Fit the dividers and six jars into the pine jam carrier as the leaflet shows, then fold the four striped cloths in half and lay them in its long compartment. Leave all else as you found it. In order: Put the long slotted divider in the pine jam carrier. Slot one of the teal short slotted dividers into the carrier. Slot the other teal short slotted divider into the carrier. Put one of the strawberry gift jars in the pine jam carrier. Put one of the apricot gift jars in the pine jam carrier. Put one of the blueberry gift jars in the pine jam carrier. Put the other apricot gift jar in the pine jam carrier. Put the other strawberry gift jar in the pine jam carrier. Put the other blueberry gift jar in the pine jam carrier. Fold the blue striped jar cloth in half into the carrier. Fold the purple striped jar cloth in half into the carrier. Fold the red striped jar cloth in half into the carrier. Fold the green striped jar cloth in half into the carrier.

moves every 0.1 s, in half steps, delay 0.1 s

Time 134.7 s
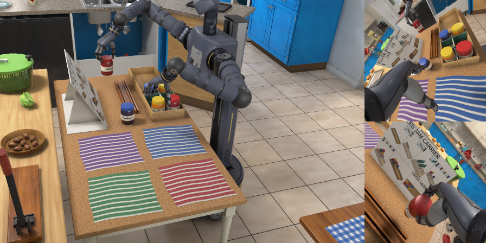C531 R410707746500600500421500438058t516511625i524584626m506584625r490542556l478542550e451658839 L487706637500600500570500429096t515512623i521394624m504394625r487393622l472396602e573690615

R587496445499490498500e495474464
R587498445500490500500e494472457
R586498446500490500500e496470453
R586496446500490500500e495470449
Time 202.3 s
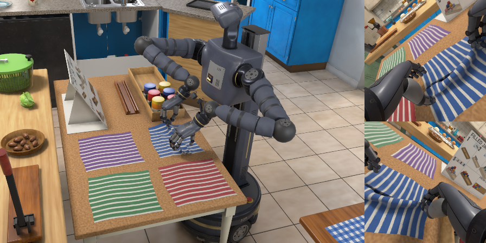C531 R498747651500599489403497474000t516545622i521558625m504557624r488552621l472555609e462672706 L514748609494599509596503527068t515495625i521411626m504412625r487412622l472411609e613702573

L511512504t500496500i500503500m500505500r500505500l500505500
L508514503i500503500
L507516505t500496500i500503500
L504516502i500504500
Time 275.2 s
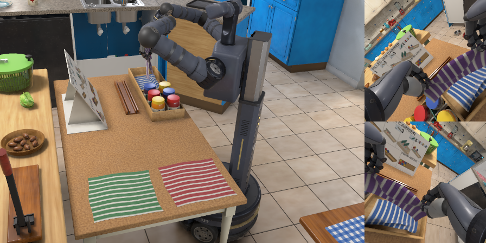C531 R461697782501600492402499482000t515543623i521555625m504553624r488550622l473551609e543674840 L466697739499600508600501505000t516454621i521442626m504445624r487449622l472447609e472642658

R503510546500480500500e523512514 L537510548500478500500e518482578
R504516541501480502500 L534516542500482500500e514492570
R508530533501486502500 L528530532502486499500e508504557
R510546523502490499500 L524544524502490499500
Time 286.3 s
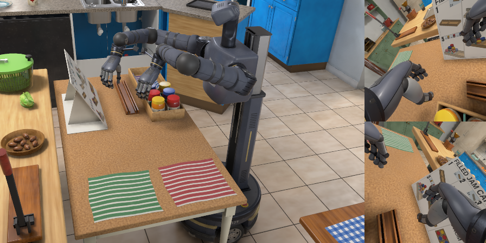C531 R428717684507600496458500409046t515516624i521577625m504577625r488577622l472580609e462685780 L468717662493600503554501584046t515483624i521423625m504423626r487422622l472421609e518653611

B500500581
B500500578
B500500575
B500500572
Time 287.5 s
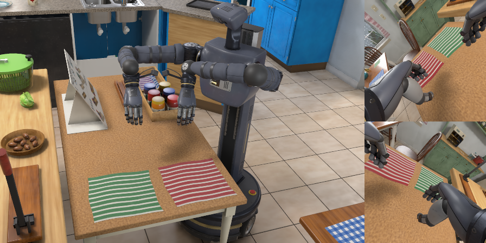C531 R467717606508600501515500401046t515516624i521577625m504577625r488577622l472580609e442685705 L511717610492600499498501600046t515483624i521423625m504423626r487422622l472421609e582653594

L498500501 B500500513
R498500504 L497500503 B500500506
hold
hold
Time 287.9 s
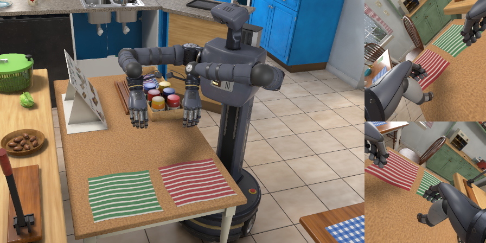C531 R471717601508600501520500402046t515516624i521577625m504577625r488577622l472580609e442685700 L516717607492600499494501600046t515483624i521423625m504423626r487422622l472421609e587653594

hold
R502498499
hold
hold
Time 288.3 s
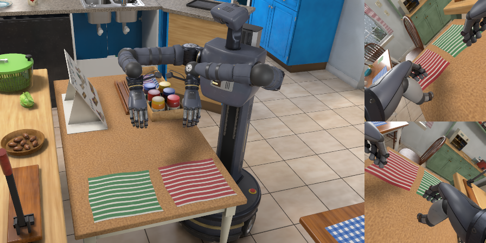C531 R471717601508600501520500402046t515516624i521577625m504577625r488577622l472580609e442685700 L516717607492600499494501600046t515483624i521423625m504423626r487422622l472421609e586653594

R500500500
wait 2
R503500500500502500500 L502500496500502500500
R506500498500506500500 L505502490500506500500
R512502495500510500500 L508502479500512500500
R517504493500514500500 L513504467500516500500
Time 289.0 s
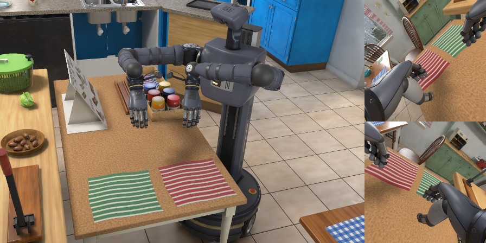C531 R472717601508600501518500402046t515516624i521577625m504577625r488577622l472580609e442685700 L516717606492600499496501600046t515483624i521423625m504423626r487422622l472421609e588654594

R526506490500520500500 L518506457500522500500
R529506488500526503500 L520506447500528500500
R532506488500528503500 L522506443500530500500
R532506488500526500500 L522506443500530500500
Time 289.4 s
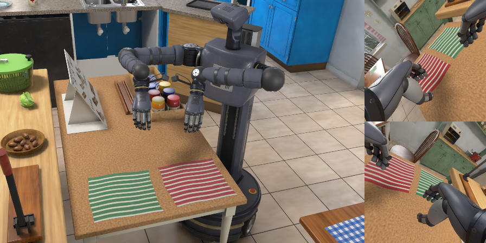C531 R476718599508600500503500400046t515516624i521577625m504577625r488577622l472580609e443684697 L519718597493600500512501599046t515483624i521423625m504423626r487422622l472421609e598656589

R529508488500526500500 L522508443500530500500
R529506488500528500500 L521508445499530498500e566516490
R530506489500528500500 L522506443499530498500e566516493
R530508489500528500500 L522504443500530500500e564520494
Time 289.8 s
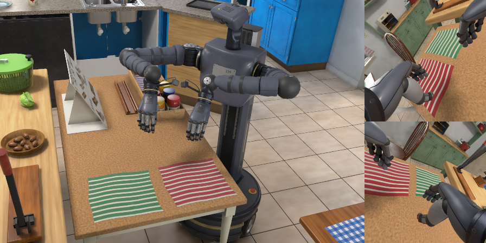C531 R483720596507600498483500401046t515516624i521577625m504577625r488577622l472580609e445683692 L524720585494600502534500594046t515483624i521423625m504423626r487422622l472421609e613661586

R531508486498528501500 L522508443500530500500e558522497
R531508486500526503500 L521508445500530500500
R532510488501526502500e524488460 L519510446500530500500
R533512487500528500500 L518514447498530501500
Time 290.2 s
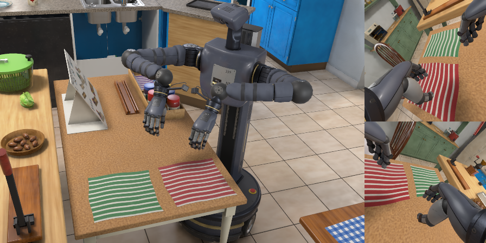C531 R489721594506600497463499407046t515516624i521577625m504577625r488577622l472580609e449681685 L528721573495600503554500584046t515483624i521423625m504423626r487422622l472421609e625665585

R538520485498528501500 L516522449498530501500
R539530484500526503500 L512528453498530501500
R541534483500526503500 L509534455497530500500
R544538483500528503500 L508538458496530501500
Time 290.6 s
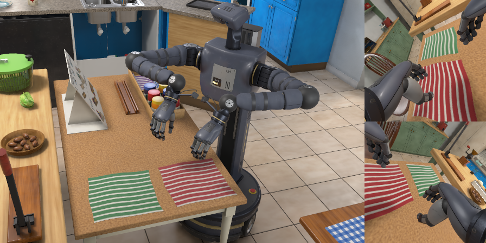C531 R497726590504600496445498416046t515516624i521577625m504577625r488577622l472580609e455681675 L532726562495600504572501570046t515483624i521423625m504423626r487422622l472421609e632671585

R544538483498528501500 L508538458497530503500
R544538483498526501500e548510452 L507536457497530503500
R544538483500526503500 L507536457498530501500
R544536483500528503500 L506536458498530501500
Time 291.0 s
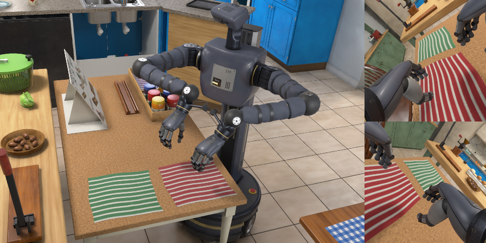C531 R506734586502600494429497429046t515516624i521577625m504577625r488577622l472580609e465684664 L533734553495600503585503552046t515483624i521423625m504423626r487422622l472421609e634677584

R546538483500528503500 L507538459497530503500
R544538483500526503500 L507538459496530501500
R536532487500522503500 L507532465496526501500
R528524489498516501500 L505524472497520503500
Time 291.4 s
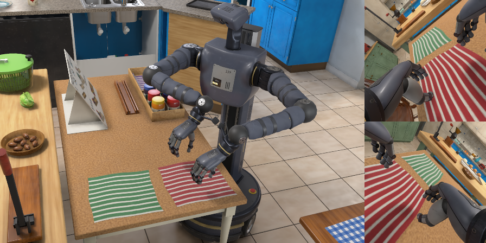C531 R516742583498600494416495445046t515516624i521577625m504577625r488577622l472580609e478689654 L535742544494600503595505532046t515483624i521423625m504423626r487422622l472421609e631685583

R519514494498512501500 L503516482498514501500e486510496
R511510498 L502508490498508501500e490506498
R504504499500502500500 L502502496497504500500e496504498
L502502499e500504500
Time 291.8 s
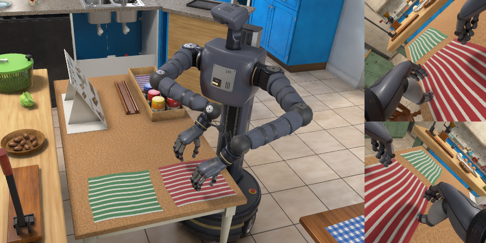C531 R520746581496600494412494453046t515516624i521577625m504577625r488577622l472580609e485691651 L535746539493600503598506521046t515483624i521423625m504423626r487422622l472421609e629689582

L498500501500500500500e500498500
hold
hold
hold
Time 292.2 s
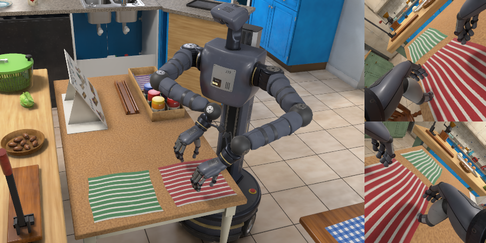C531 R520746581497600494412494454046t515516624i521577625m504577625r488577622l472580609e485692651 L535746539493600502598506520046t515483624i521423625m504423626r487422622l472421609e629689582

R500500500
R502504499 L502502499
R503510497 L502508496
R503516497 L500516497
R500522500 L499522498
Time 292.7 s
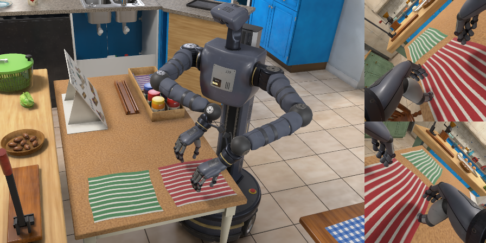C531 R521747581497600494412494453046t515516624i521577625m504577625r488577622l472580609e486692650 L535747539493600502598506520046t515483624i521423625m504423626r487422622l472421609e629690582

R498526501e501526502 L500526500
R498528501e501530502 L500526500
R500524500e503528503 L500524500
R500518500e501516502 L500520500
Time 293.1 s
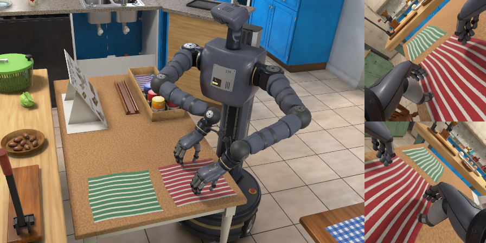C531 R521752581497600494412494453046t515516624i521577625m504577625r488577622l472580609e486697651 L535752538493600502598506520046t515483624i521423625m504423626r487422622l472421609e628692582

R500512500 L498512501
R500510500 L500510503
R500506500 L501506502
Lt501500500
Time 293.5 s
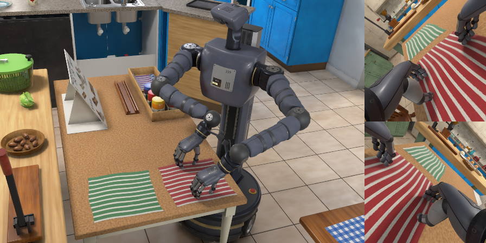C531 R521755580497600494412494453046t514516624i521577625m504577625r488577622l472580609e487699651 L535755538493600502598506520046t514484624i521423625m504423626r487422622l472421609e628693582

Rt501500501 L500506500
hold
Rt501499501 Lt502500501
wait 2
R497506500t501503500i500499500m500499500r500495500l500494500 L500508500502500499500t501497500i500502500m500501500r500506500l500506500
R496506498t501507499i500497500m500498500 L497508500i500503500m500503500r500503500l500502500
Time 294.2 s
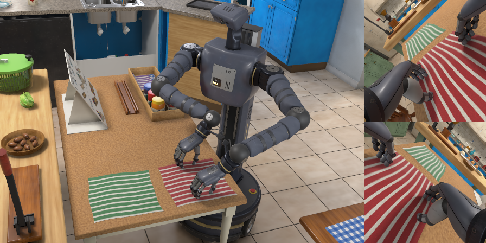C531 R521755581497600494412495453045t515517625i521577625m504577625r488577622l472580609e486699651 L535755538494600502598506520045t514483625i521423625m504423626r487423622l472421609e627693582

R495506497t500502500i500499500m500499500 L496506498t501495499m500502499r500505500l500504500
R493506498500502500500t501508499i500497500m500498500r500498500l500498500 L495506497t502489498i500504499m500502499r500503500l501503500
R492506497t501500500i500497500m500497500r500501500l500501500 L495506497t502484497i500506499m500503499r500503500
R490506498t501507499m500498500r500498500l500498500 L495506497t502484497i500506499m500503500l500502500
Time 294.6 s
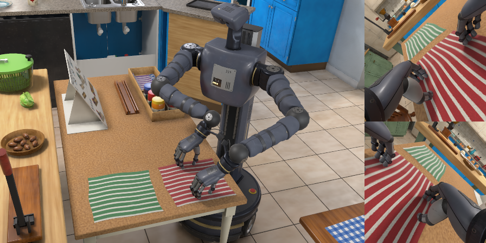C531 R521755581498600494412495454042t514517625i521574625m504575625r488572622l472574609e486699651 L535755538494600502598505520037t515479624i521428625m504426625r487429622l472427609e626694582

R490506498500500503500t501501500i500498500m500497500r500499500l501500500 L495504497t501484497i500507499m500505500r500502500l500502500
Rt501510499i500498500m500499500r500496500l501497500 Lt499506502i500499501m500501501r500501500l500501500
R492506497t500502500i500498500m500497500r500499500l500499500 L496502498498500501500t499507502i500498501r500504500l500504500
R490506498t500510499i500497500r500496500l500496500 L496502498t500501501i500501500m500501500r500504500l500504500
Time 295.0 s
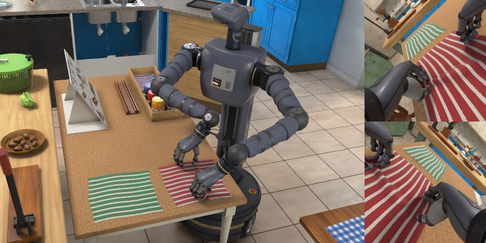C531 R520755580497600494412495453041t515516625i521571625m504572625r488570622l473572609e486699651 L534755538494600502598506521023t516468623i521432625m504429625r487431622l472429609e626694582

R490506498t501520497i499493499m500496499 L496504498t500495499i500505499m500503499r500504500l500504500
Rt500505500i500499500m500499500r500497500l500496500 L497504497501500502500t500494499
R493506498498500504500t500509498i500496499m500496499r500496500l500495500 L495504497t500491498i500504499m500503499
R493504498t500498501i500499501m500498501r500499500l500499500 Lt500494499i500502500m500502500r500501500l500501500
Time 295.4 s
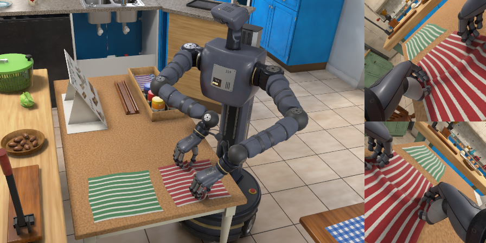C531 R519755580497600494412494454029t515524624i521567625m504569625r488566622l472568609e486700651 L534755537493600502598506521018t516467623i521436624m504432624r487435622l472433609e625694582

R493504498t500505500i500499500m501500500r500498500l500499500 L493502498498500501500t501493498i500504500m500502500r500502500l500502500
Rt501516497i500494499m500498499l500499500 Lt500498500i500502500r500502500l500502500
R494506500t500503500i500499500m500498500r500501500l500501500 Lm500502500r500503500l500503500
Rt500508499i500496500m500497500r500497500l500496500 L499500498501500502500t499503501i500499500
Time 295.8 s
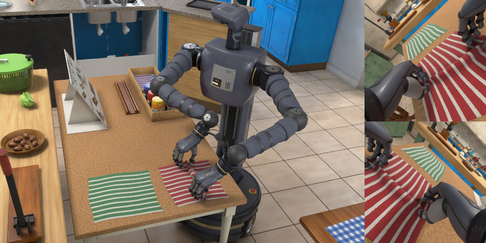C531 R518756580496600494412493454019t516530623i521563624m504566624r488564622l472566609e485699651 L533756537492600502598507521008t516460621i521439624m504435624r487437622l472435609e625695582

Rt499496501i500503501m500500501r500502500l500502500 Lt499504502i500498501m500500501r500502500l500502500
Rt500505499i500498500m500499500r500496500l500496500 Lt500505502
Rt499498501i500503500m500501500r500502500l500503500 Lr500501500
R500504500500500503500i500501500m499500500r500498500l500498500 Ll500501500
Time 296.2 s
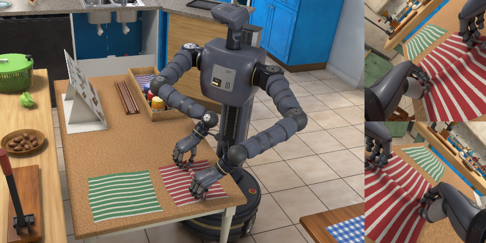C531 R518755580496600494412493454019t516530624i521563625m504565625r488563622l472564609e485699651 L532755537492600502598508521011t516462623i521437625m504435625r487439622l472437609e625695582

R501504502497502505500t499503500i500498500m500499500r500496500l500496500 L503502500498500504500t499505501m500501500r500499500l500499500
R503504503497500508500t499500500i500500501m500500501r500498500l500498500e509514498 L504502499498500507500i500499500m500499500
R503504503498500507500t500506499i500498500m500498500r500498500l501498500 L504504499498500507500t500500501i500501500m500501500r500501500l500501500
R503506503498500504500t499502500i500498500m500496500r500501500l501501500 Lt500495499i500503499m500502499
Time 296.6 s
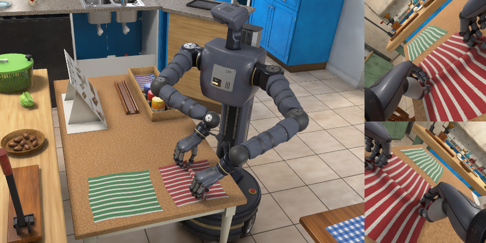C531 R518755580492599492412489454018t516531624i521563626m504565626r488561622l472563609e486700651 L533755537488599501597511521013t516464623i521437625m504435625r487439622l472437609e626695582

Rt500504499i500496499m500498499r500497500l500497500 L500504500500500503500t501489497i500506499m500504499
R498506501498500504500t499498501i500499500m500499500r500499500l500499500 L499504498500500503500i500506498r500501500
R497504500t499501500i500499500m500499500r500496500l500496500 L497502497498500504500t501489496i500507498m500504499r500501500l500501500
R494506500498500504500t500508498i500496499m500497499 L496500498500500506500t501487494i499508497m500504499r500502500
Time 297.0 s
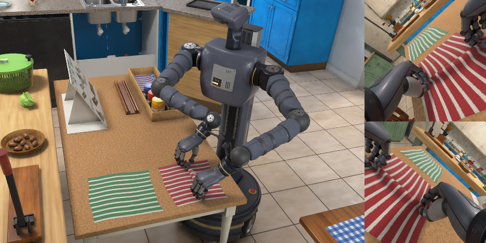C531 R519755580490599490412486454013t516533624i521560625m504562625r488559622l472561609e487701651 L533756537486599501597513520001t516456621i521442624m504439624r487441622l472439609e628696583

R494506500498500507500t499503500i500497500m500496500r500499500l500499500 L496500498500500506500t501485493i499510497m500504499l501502500
R494506500498502507500t500507498i500497499m500499499r500499500l500499500e504512502 L497502497500500506500
Rt499498501i500501501m500500501r500501500l500500499 Lt502488495i500510497r500501500
Rt500503499i500499500m500499500r500497500l500497500 Lr500501500l500501500
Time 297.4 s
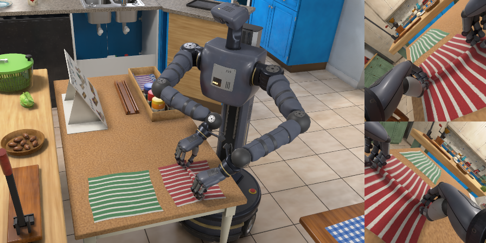C531 R518755580487598489412483455007t516536623i521557624m504559624r488557622l472558609e487702651 L533756537482598500596518520000t515454621i520441624m504442623r487443622l473441609e629698583

Rt501511497i500495498m500497499 Lt502491496i500509497r500502500l500501500
Rt499499501i500501500m500501500r500501500l500501500 Lt501492497l500502500
R497504500t500502500i500499500m500499500r500498500l500499500 Lt501494498i499508498l500501500
Rt500507498i500495499m500498500 Lt501495498i499507498
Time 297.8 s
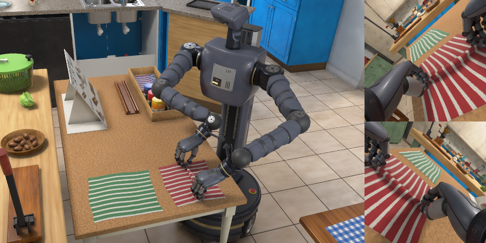C531 R518756580486598489412483455002t516540623i521556625m504558625r488556622l472557609e487702651 L532756537482598500596518520000t516454621i521441625m504443623r487444622l473442609e629698583

Rt501510496i500492498m500496499l500497500 Lm500500501
Rt501511496i499493498m500496499r500498500 Lt501493497i500508497l500501500
Rt501511496i499493497l501498500 Lm500501500
Ri499492497r500498500
Rt501511496m500498499l500499500 Lr500501500
hold
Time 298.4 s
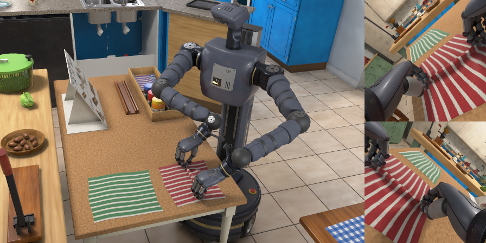C531 R518756580486598489412482455000t515542622i521555625m504554624r488551622l473553609e487702651 L532756537482598500596518520000t516454621i521442625m504443624r487445622l473443609e629698583

Rl500499500 L497500500
R500500500
R500498500 L500498500
R500496500 L500496500
R500494500 L500494500
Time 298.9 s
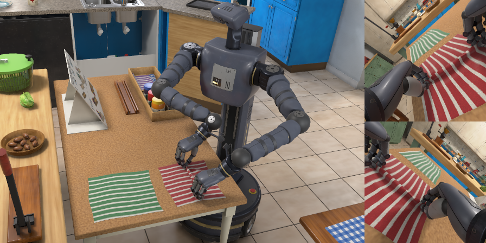C531 R518755580486598489412483455000t515542622i521555625m504554624r488551622l472552609e487702651 L532756537482598500596518520000t516454621i521442625m504443624r488446621l473443609e629698583

R500492500 L500492500
R500490500 L500488500
R500488500 L498486501
R500484500 L500486503
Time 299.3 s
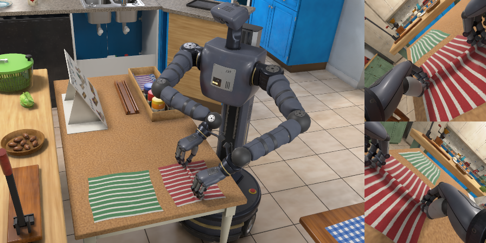C531 R518754580486598489412483455000t515542622i521555625m504554624r488551622l473552609e487702651 L532754537482598500596518520000t516454621i521442625m504443624r488446621l473443609e629697583

R501482502 L501484502
R501480502 L501480502
R500478500 L501476502
R500476500 L501474502
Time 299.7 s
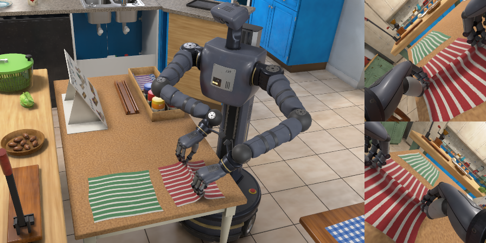C531 R518750580486598489412483455000t515542622i521555625m504554624r488551622l473552609e487700651 L532750537482598500596518520000t516454621i521442625m504443624r488446621l473443609e630695583

R501476502 L500478500
R500482500 L500484500
R500484500500498497500 L501482502500498497500
R498478501502498496500 L503476503502496496500
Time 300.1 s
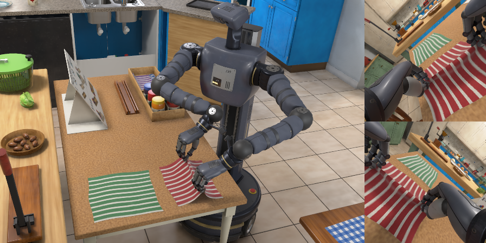C531 R518746580486598489412483455000t515542622i521555625m504554624r488551622l473552609e487698651 L533746537482598500596518520000t516454621i521442625m504443624r488446621l473443609e630693583

R497466503502500493500e489476502 L501466504503496495500e498468501
R496454501502500490500e489466502 L502456506503494492500e497464497
R496448501504498489500e486454505 L502448506505492490500e492462499
R496448501504498489500e486454505 L502448506506494489500
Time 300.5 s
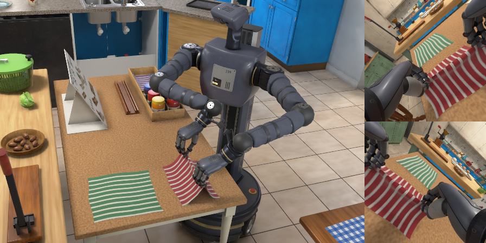C531 R518739580491599490412488454000t515542622i521555625m504554624r488551622l473552609e484693651 L533739538486599501596513524000t516454621i521442625m504443624r488446621l473443609e630688583

R494448502502498490500e487466506 L502450506505494490500e490480498
R494448502502498490500e487466509 L504448507505492490500e497466503
R494452505503494492500e485458510 L505452512503490492500
R494452508503492495500e483454515 L505452517502490493500
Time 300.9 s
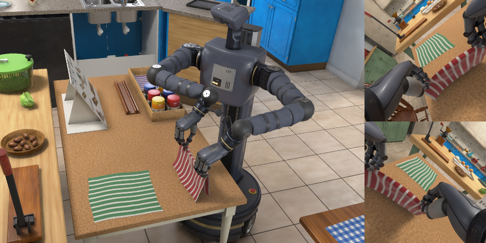C531 R517728581499600492412495453000t515543622i521555625m504554624r488551622l473552609e481685653 L534728539493600505595505530000t516454621i521442625m504443624r488446621l473443609e629681583

R492456512502490496500 L507456523503488495500
R489462515502488496500 L508460527503486497500
R488462516500484497500 L508462530502484499500
R488464516500482500500 L509464535500482500500
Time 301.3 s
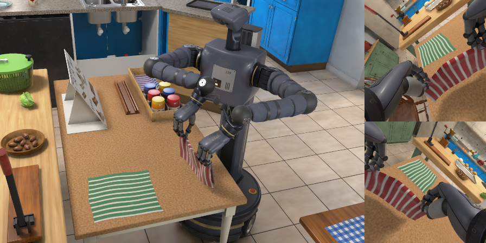C531 R515718583503600494416499446000t515543622i521555625m504554624r488551622l473552609e477678656 L536719544496600506592501538000t516454621i521442625m504443624r488446621l473443609e631674584

R487464519500482500500 L510464536500482500500
R487464519500482500500 L510464536500482500500
R487466519500482500500 L509464535500482500500e518470511
R487466519500484500500 L509464535500482500500e518472511
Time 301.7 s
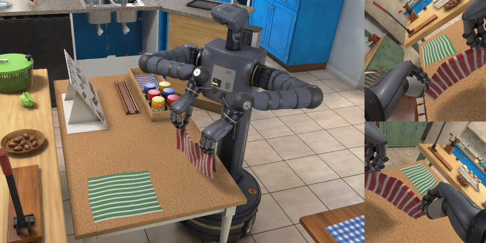C531 R513711587504600494424499435000t515543622i521555625m504554624r488551622l473552609e471674661 L538711551496600506586501550000t516454621i521442625m504443624r488446621l473443609e636669586

R487464519500484500500 L510466536502484499500e515474511
R487466519500482500500 L509466537502484499500
R486466518500482500500 L509464535500482500500
R486464518500482500500 L509464535500482500500
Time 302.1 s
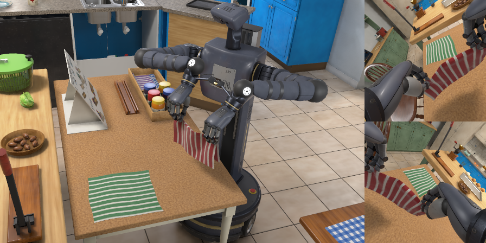C531 R510703591505600495433499426000t515543622i521555625m504554624r488551622l473552609e466671666 L540703559495600505579501561000t516454621i521442625m504443624r488446621l473443609e640664589

R489468518500484500500 L508468533500484500500
R492474515500486500500 L507474529500486500500
R495480510500490500500 L504480520502490499500
R494488505500494500500 L505486512502494499500
